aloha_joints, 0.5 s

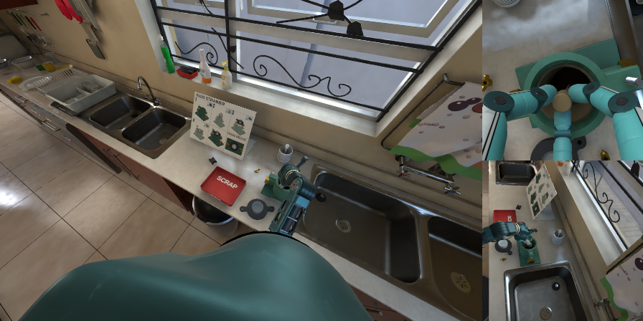R joints 10 8 114 33 -72 131, 542 -18 131, 39 -1 -92, -73 -61 -30, 15, tips 0 -16 152, 14 8 152, -14 8 151. Torso joints 812. Base. Camera 98 30 799, 55 24 -80, 40 -92 0
[0.181, 0.147, 1.982, 0.575, -1.255, 2.280, 0.10, 0.000, -0.016, 0.152, 0.014, 0.008, 0.152, -0.014, 0.008, 0.151, 0.812, 0.000, 0.000, 0.000]

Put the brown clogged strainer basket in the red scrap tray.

[0.181, 0.207, 2.077, 0.554, -1.384, 2.365, 0.01, 0.000, -0.005, 0.147, -0.001, -0.001, 0.144, -0.001, 0.000, 0.144, 0.812, 0.000, 0.000, 0.000]
